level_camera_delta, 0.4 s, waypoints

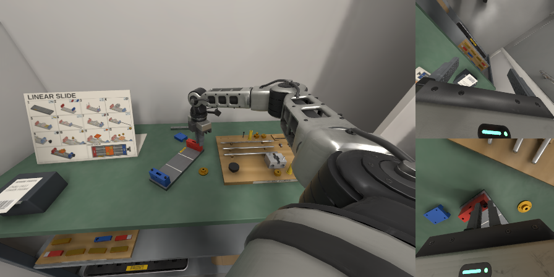R -37 388 507, -1 100 0, 59 0 -81, 15. L -450 150 13, 0 100 0, -73 0 -68, 110. Base. Head -43 36. Camera 451, 0 59 81, 100 0 0

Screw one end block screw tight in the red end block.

R501500500500397500500 L500500500 B500500500
